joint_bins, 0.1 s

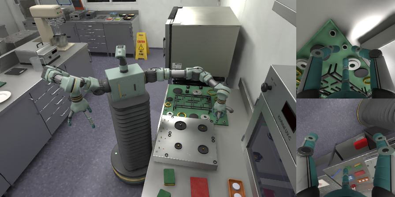R joints -22 134 38 96 -87 113 83, 416 -345 353, 0 0 -100, 0 100 0, 142, tips 0 -82 147, 71 41 147, -71 41 147. L joints 96 71 -101 70 -119 103 -75, 466 595 71, 0 1 -100, 76 -65 -1, 35, tips 0 26 146, 22 -13 146, -22 -13 146. Torso joints 394. Base. Camera 1297 -248 1080, -76 26 -60, 35 93 -5

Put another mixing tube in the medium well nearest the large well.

128 128 128 128 128 128 128 255 128 128 128 128 128 128 128 128 128 124 128 129 127 130 124 130 64 128 128 128 128 128 128 128 128 128 128 128 128 128
